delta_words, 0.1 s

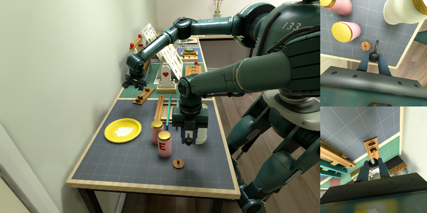R -138 448 889, -7 84 53, -91 -27 30, 26. L 75 451 472, -1 100 -2, 99 1 -13, 26. Base. Camera 1316, -3 54 84, 100 5 0

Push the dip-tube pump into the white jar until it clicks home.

R right 13 up 43 near 34 tipnear 9 ccw 2 tipright 2 close 26 L right 28 up 39 away 8 tipaway 0 close 26 B500500500
